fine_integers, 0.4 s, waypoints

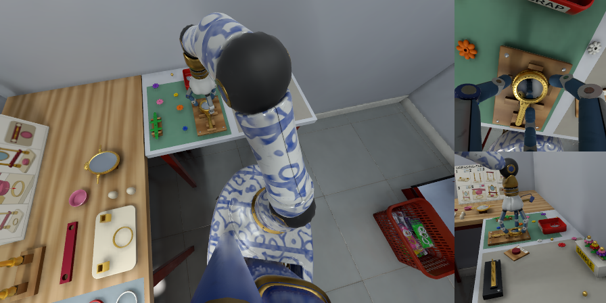R 429 304 39, 0 -1 -100, 10 -100 1, 67, tips 0 -41 146, 36 21 146, -36 21 147. Camera -2 159 578, 39 5 -92, 13 -99 0
42917,30352,3856,31257,1495,-26,6733,0,-4147,14639,3608,2079,14628,-3631,2087,14651

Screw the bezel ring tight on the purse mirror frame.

42931,30380,3899,27477,14957,-177,6771,0,-4172,14643,3650,2095,14633,-3663,2111,14656
